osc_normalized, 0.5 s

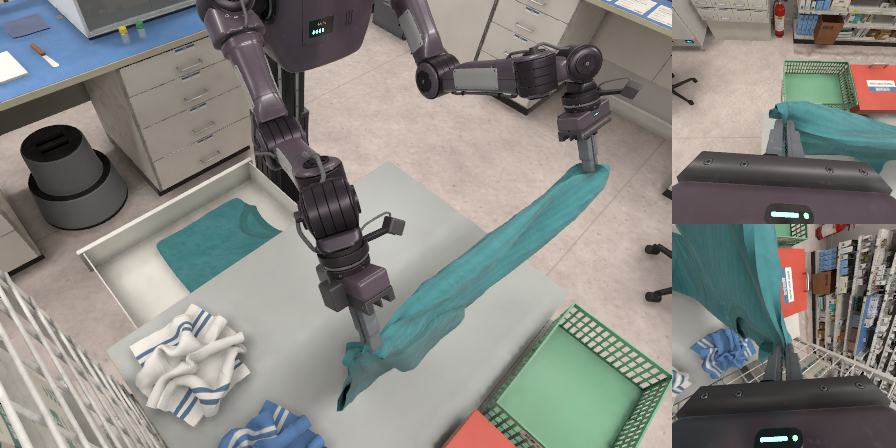R 745 -374 1230, 62 -4 -78, 78 4 62, 5. L 718 240 1228, 62 2 -79, 3 -100 0, 4. Base. Camera 886 -594 1816, -45 41 -79, 60 80 7

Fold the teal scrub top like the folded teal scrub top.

[0.155, 0.063, 0.301, 0.065, -0.344, 0.083, 0.88, 0.027, 0.068, 0.304, 0.030, -0.346, 0.059, 1.00, 0.000, 0.000, 0.000]
